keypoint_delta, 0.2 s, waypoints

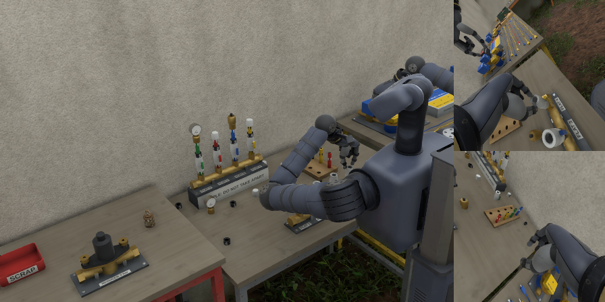R 547 919 1816, -1 100 0, -88 0 48, 17, tips 15 25 125, 15 70 125, 7 43 74, -10 41 66, -22 39 60. L 372 1013 1583, 1 100 0, -84 1 -54, 12, tips 15 -28 125, 15 -66 126, 7 -44 74, -10 -40 66, -21 -39 60. Base. Camera 1173, -4 50 86, 100 8 0

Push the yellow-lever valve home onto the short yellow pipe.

R500500500495500503503499498t500500500i500500500m500500499r500500499l500500500 L475493521489500483509501516t500508500i500485499m500500500r500500500l501500499 B500500500
